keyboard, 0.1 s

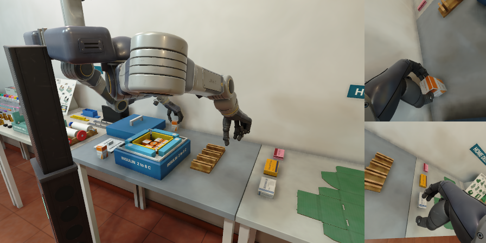R 180 337 687, 0 100 0, 73 0 68, 47, tips 15 16 124, 23 78 125, 7 78 125, -10 40 66, -21 39 59. L -52 520 1343, 4 99 16, -96 0 27, 38, tips 15 -21 124, 23 -74 125, 6 -74 125, -10 -40 66, -21 -39 59. Base. Camera 589, 0 36 93, 100 0 0

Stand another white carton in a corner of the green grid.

L> x7 index 0 2 0 middle 0 1 -1
